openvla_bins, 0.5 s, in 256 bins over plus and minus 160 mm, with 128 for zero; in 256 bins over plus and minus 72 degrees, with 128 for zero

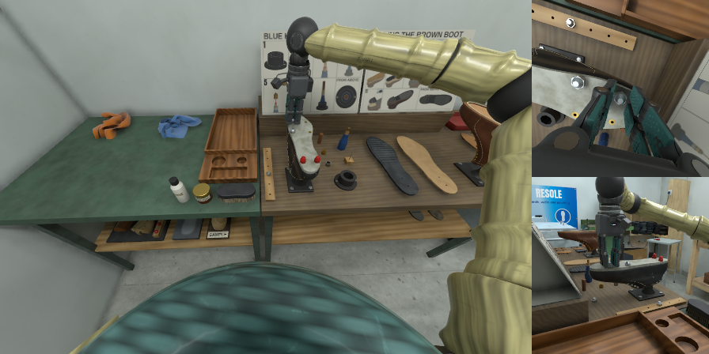R 99 -221 650, 0 67 75, -3 -75 67, 25. Camera 501, 0 -66 -75

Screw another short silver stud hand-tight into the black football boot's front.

128 128 128 128 62 54 56
